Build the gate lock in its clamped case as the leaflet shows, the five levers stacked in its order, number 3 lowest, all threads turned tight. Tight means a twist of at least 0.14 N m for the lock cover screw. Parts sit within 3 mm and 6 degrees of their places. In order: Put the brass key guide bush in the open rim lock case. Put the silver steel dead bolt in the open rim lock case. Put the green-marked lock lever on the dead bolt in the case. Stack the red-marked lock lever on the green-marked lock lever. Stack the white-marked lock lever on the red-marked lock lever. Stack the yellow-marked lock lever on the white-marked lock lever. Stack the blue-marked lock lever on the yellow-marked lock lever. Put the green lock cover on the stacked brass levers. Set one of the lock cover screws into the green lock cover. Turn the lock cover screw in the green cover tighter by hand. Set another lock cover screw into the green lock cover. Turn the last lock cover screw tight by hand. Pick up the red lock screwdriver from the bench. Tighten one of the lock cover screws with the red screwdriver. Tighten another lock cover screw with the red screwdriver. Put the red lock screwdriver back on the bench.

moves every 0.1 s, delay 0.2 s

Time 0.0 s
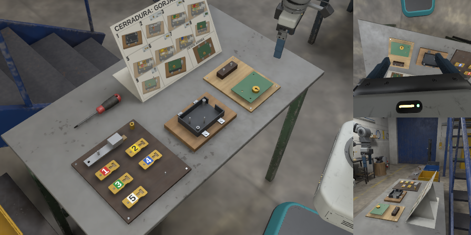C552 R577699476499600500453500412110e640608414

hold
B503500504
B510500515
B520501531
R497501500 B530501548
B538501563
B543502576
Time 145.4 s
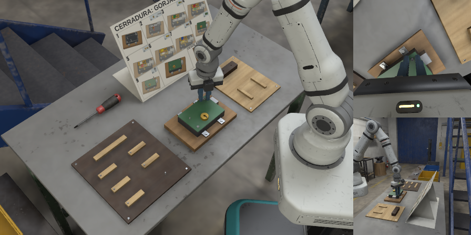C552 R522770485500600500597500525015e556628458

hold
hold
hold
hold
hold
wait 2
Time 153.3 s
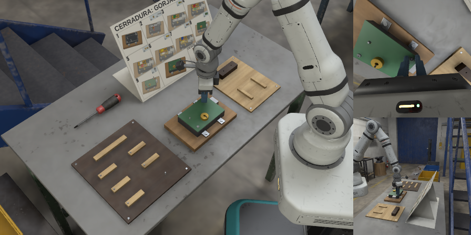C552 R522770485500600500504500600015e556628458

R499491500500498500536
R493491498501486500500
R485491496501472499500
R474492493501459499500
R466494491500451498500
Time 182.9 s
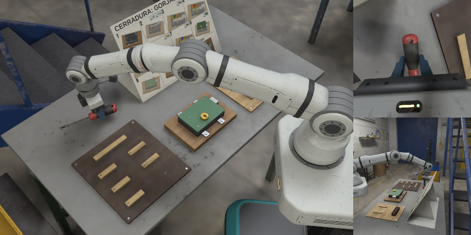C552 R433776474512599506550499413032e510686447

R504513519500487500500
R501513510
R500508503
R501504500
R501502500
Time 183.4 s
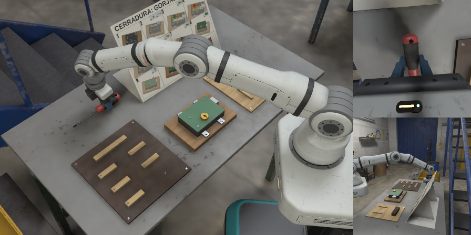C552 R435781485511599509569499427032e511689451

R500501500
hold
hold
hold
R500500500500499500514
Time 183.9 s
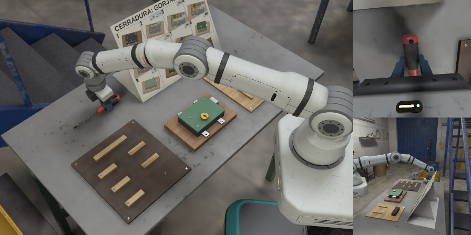C552 R435782484511599510568500427032e511689451

hold
R500500500500500500500
hold
R501499500
R501493500
R500485500500500500540
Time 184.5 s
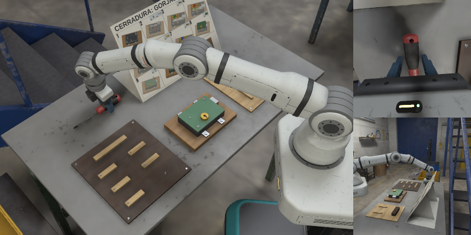C552 R435782484511599510569500427046e511689451

R500474499500500500540
R502467498500500500540
R506461494500500500540
R512460488500500500537
R518463480
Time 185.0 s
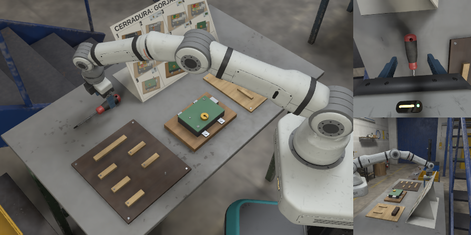C552 R436768483510599510569500427082e513679450

R523469475
R526474471
R527478471
R523483476
R516488482
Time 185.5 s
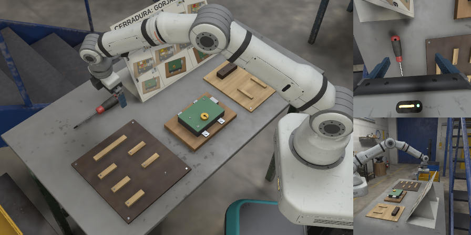C552 R447753471510599510569500427110e522654442

R508494491
hold
hold
hold
hold
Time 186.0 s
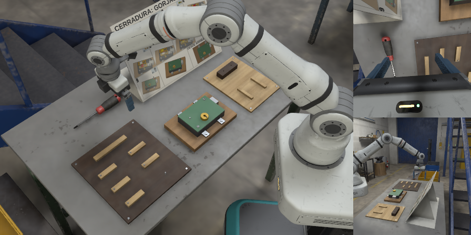C552 R451750466510599510569500427110e526648440

hold
hold
hold
hold
hold
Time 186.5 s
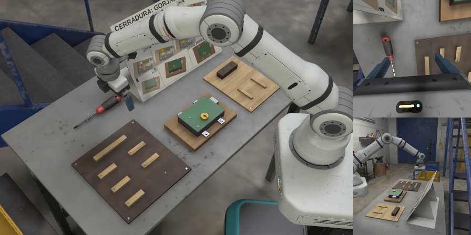C552 R451750466511599510569500427110e526648440

hold
hold
hold
hold
hold
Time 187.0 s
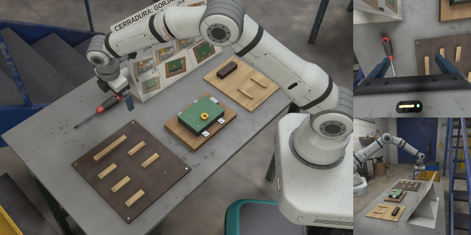C552 R451750466511599510569500427110e526648440

done
